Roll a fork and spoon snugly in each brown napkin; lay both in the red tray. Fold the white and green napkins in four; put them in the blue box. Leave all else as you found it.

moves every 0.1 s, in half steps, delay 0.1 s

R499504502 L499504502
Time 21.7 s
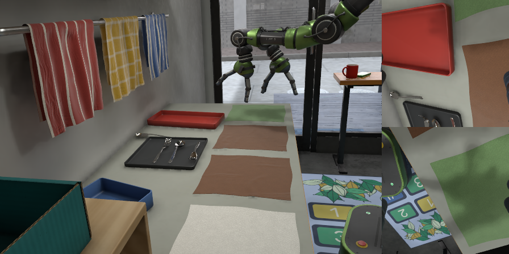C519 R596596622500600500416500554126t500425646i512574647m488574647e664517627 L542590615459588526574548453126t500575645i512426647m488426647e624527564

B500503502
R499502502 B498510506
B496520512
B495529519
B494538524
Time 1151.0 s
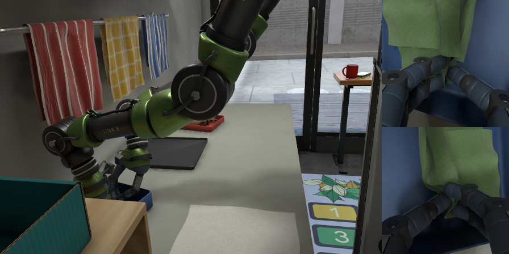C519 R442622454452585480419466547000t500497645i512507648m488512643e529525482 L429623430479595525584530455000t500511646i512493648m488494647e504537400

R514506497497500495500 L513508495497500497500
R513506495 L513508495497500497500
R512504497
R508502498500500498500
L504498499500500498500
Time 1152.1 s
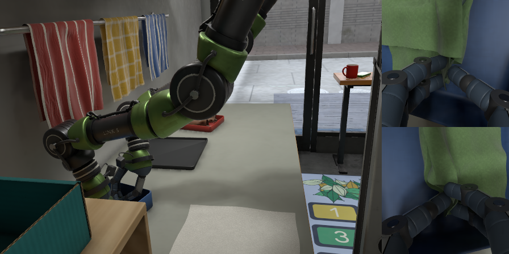C519 R443624453455587478418469548000t500497645i512507648m488512643e527524482 L431624429482596524585527455000t500511646i512493648m488494647e504536400

Rt500495499i500502498m500504502 L504498499t500503498i500495498m500494499
R508496498t500483501i500512499m500508503 L506496499t500509500i500488499m500487500
Rt500481501i500514499m500508503 Lt500511500i500486499m500486500
R506494499m500506502 L506494499i500489500m500489501
R508490498t500493500i500506500 L510490498t500504500i500495500m500495500
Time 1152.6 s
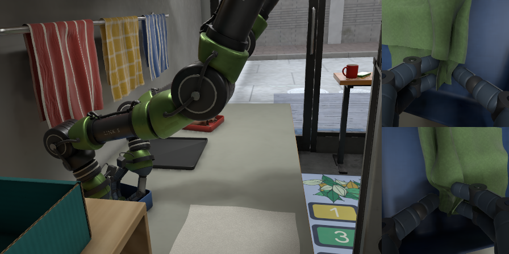C519 R444624453455587478418469548019t500482645i512517646m488519646e528525482 L431624429482596524585527455019t500519645i512483646m488483646e504537399

R512486497500500502500t500499500m500501500 L513486495500500502500
R515484494 L515484494
R517480494 L517482494
R517480494500500502500 L515480494500500502500
R517480494501500504500 L517480494500500502500
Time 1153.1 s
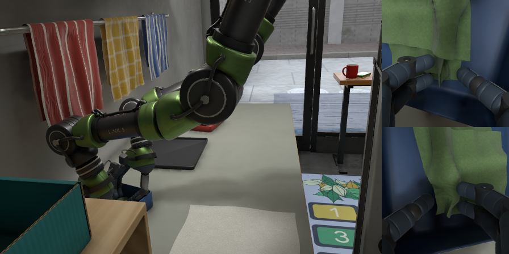C519 R446621452455586479418469548024t500479645i512520646m488520647e534529482 L433621427482595524585528455024t500521645i512480646m488480646e508538398

R519476493 L517476492501500504500
R522472491501500504500 L520472491503500505500
R522466491503500505500 L522468491503500505500
R524464488503500505500 L522466491503500505500
R524464488503500505500 L522464491503500505500
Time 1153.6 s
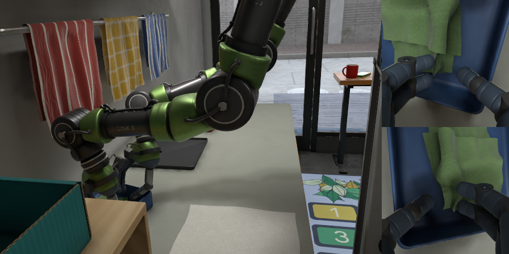C519 R450616450452586480419466547024t500479645i512520646m488520647e542534482 L437616426479594525584531455024t500521645i512480646m488480646e515541396

R522464491502500508500t500495500i500504500m500504500 L522464489503500505500t500505500i500495500m500495500
R517462494504500509500t500487500i500513500m500513500 L519460492504500509500t500513500i500487500m500487500
R513458495505500513500t500483500i500517500m500517500 L513458495505500513500t500517500i500483500m500483500
R509454496508500515500t500486500 L510454498508500515500i500486500m500486500
R507452496508500517500 L510452498508500515500t500508500
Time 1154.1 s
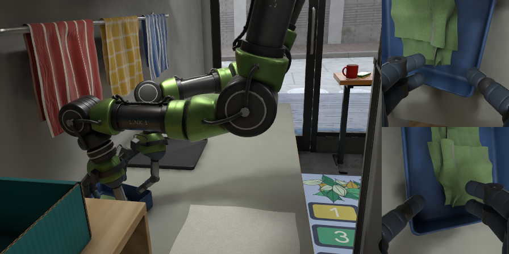C519 R453608448447583482421459546049t500466646i512532646m488532647e552538482 L440608424473592528582537456049t500534646i512468647m488468647e523543393

R508452498508500517500 L509452496508500517500
R508456498508500515500 L507454496508500515500
R506468499507500511500m500501500 L506468499507500511500
hold
hold
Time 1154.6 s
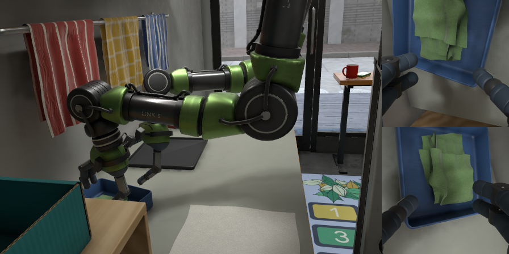C519 R454599448439578487426449543060t500461646i512537646m488537647e559541482 L441600423464587533578547459059t500539646i512462646m488462646e531545391

R502496500
hold
hold
R515498511502502500500i500501500m500501500 L499500506494512499500
R526496523505504497500t500499500 L495504514489526496500i500499500m500499500
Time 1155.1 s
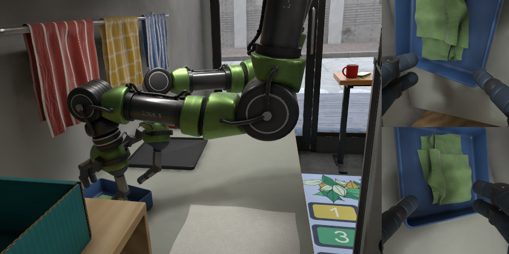C519 R454599448439578487426449543060t500461646i512537646m488538647e559541482 L441599423464587533577548459059t500539646i512462646m488462646e531545391

R535496533507504494500 L491506521485536495500
R538496538507506494500i500502500m500501500 L491508521485540495500
R538496538507506494500t500499500m500501500 L489508523483542496500
R539496536509506494500t500499500 L491508521483542496500t500501500
R539494536509504494500m500501500 L489508523483542496500
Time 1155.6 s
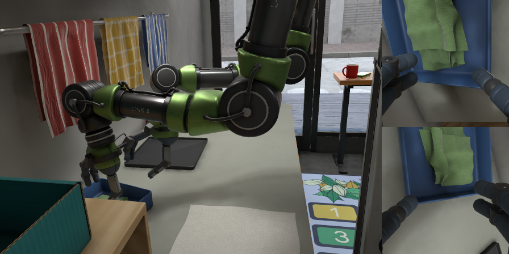C519 R460598454441580492426449543062t500460645i512539646m488538647e564542484 L439601427474591532567541438060t500539646i512462646m488462646e525543393

R539494536509504494500t500499500m500502500 L491508521483540496500
R539496536509506494500 L491508523482540494500
R537496536509506494500t500499500i500501500 L489508523482540494500i500499500m500499500
R537496536509506494500 L489508523485542495500
R537494536509506494500t500499500i500502500m500501500 L489508523485542495500
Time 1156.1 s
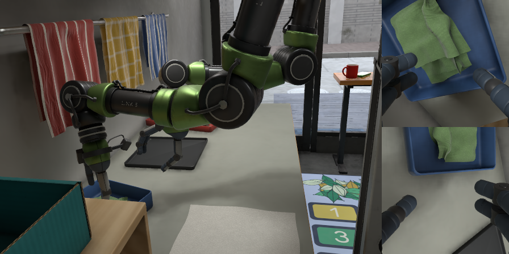C519 R469598462445583500425450543064t500459645i512540646m488540647e570544486 L437603432488596526544528415061t500540645i512462646m488462646e516541398

R539494536509506494500t500499500 L491508523483542496500
R539496534509504494500 L491510523483540496500
R534496531509502496500 L491512523485540499500
R529498528509502496500 L491516525488540503500
R524498525509502496500 L492520527489540507500
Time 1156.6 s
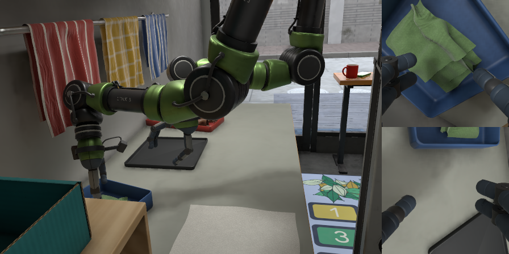C519 R476597469448585507424451542066t500458645i512541646m488541646e576545487 L434606436496598517517517403061t500540645i512461646m488461646e510538404

R522500524509500496500 L492522527490538509500
R522500522509500496500 L492522527492538508500
R522500522509500496500 L494522526492538508500
R522498522509500496500 L494522526492540508500
R522498522510500498500 L494522526492540508500
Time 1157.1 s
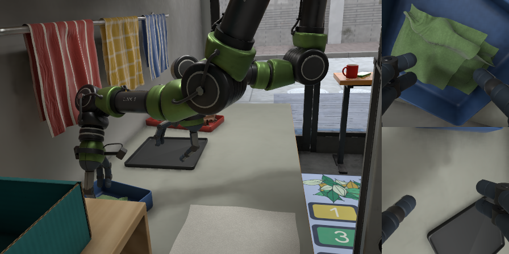C519 R480597474451586512422450539066t500458645i512541646m488541646e579545488 L432611442496599511488511401061t500540645i512461646m488461646e509537408

R524498523510500498500 L492522529492540508500
R524500523509500496500 L492522529492538508500
R524500523509500496500 L492522527490538511500
R522498522509500496500 L494522526492536510500
R518498516 L496524517494526508500
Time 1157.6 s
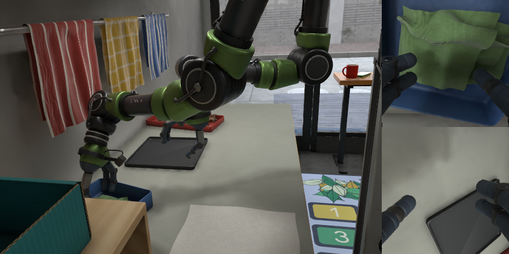C519 R485597479453587518421450536066t500458645i512541646m488541646e582545488 L430616447492600506461503408061t500540645i512461646m488461646e509536411

R513498513 L500524508
R511500510 L500526502
R508500508 L502526500500502500500
R508500506 L502526500
R508498506 L502524500
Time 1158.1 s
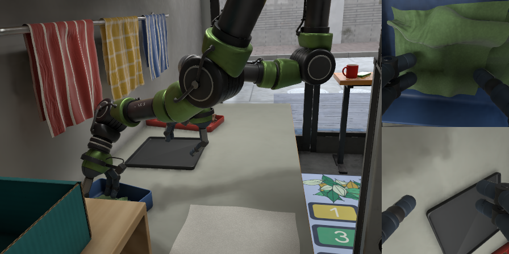C519 R487597482454587520421450535066t500458645i512541646m488541646e584545489 L430622449491599505453500412061t500540645i512461646m488461646e508535413

R507498504 L502516500
R505498503
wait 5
R501500498 L501500498
hold
hold
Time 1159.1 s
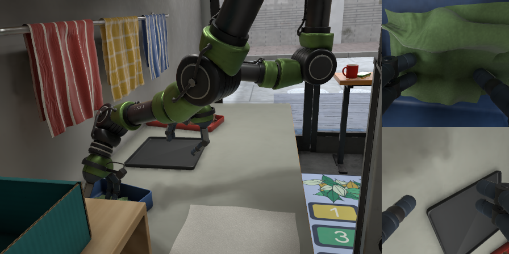C519 R488597483454587520421450535066t500458645i512541646m488541646e585545489 L430624449491599505452500412061t500540645i512461646m488461646e507535414

hold
R502498500 L509496496
L518494490
L525494486
L527494485
L529496485
